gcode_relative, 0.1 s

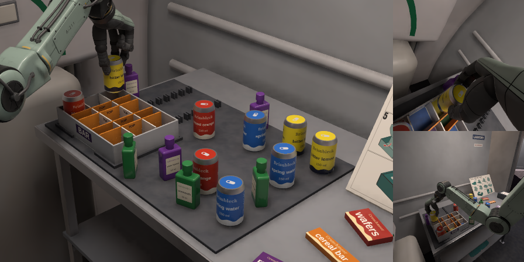R 672 23 1009, 0 0 -100, 100 9 0, 45, tips 19 23 148, 30 88 150, 8 87 150, -13 52 67. Camera -464 -716 1556, 80 36 -49, 40 -91 -1

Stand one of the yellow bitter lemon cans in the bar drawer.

G91 G1 X-0.7 Y-0.5 Z-2.9 A0.0 B0.0 C0.0 S30.6
